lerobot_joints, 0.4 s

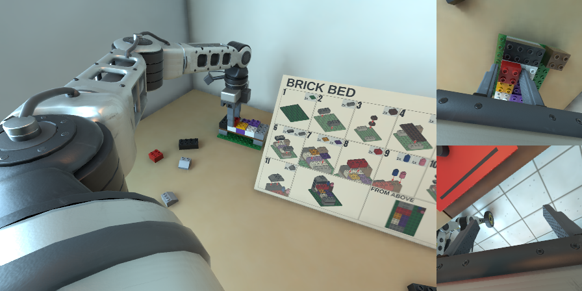R joints 91 1 81 87 89 99 92, 378 -530 184, 0 0 -100, 0 -100 0, 110. L joints 85 63 -96 57 94 -81 111, 482 529 70, 0 0 -100, 89 47 0, 38. Torso joints 347. Base. Head 54 40. Camera 89 69 469, 44 62 -65, 81 -58 0
{"right_j1.pos": 91.1, "right_j2.pos": 0.8, "right_j3.pos": 81.3, "right_j4.pos": 86.8, "right_j5.pos": 89.4, "right_j6.pos": 98.7, "right_j7.pos": 92.2, "right_grip.pos": 100, "left_j1.pos": 85.2, "left_j2.pos": 63.1, "left_j3.pos": -95.6, "left_j4.pos": 57.0, "left_j5.pos": 93.8, "left_j6.pos": -80.5, "left_j7.pos": 111.4, "left_grip.pos": 34, "t1.pos": 346.6, "forward.pos": 0.0, "left.pos": 0.0, "turn_left.pos": 0.0, "pan.pos": 54.5, "tilt.pos": 40.4}

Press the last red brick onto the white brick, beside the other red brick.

{"right_j1.pos": 91.1, "right_j2.pos": 0.9, "right_j3.pos": 81.4, "right_j4.pos": 86.8, "right_j5.pos": 89.4, "right_j6.pos": 98.7, "right_j7.pos": 92.1, "right_grip.pos": 100, "left_j1.pos": 86.6, "left_j2.pos": 64.3, "left_j3.pos": -95.2, "left_j4.pos": 58.5, "left_j5.pos": 93.3, "left_j6.pos": -82.2, "left_j7.pos": 111.9, "left_grip.pos": 34, "t1.pos": 346.7, "forward.pos": 0.1, "left.pos": 0.0, "turn_left.pos": 0.0, "pan.pos": 54.5, "tilt.pos": 40.4}
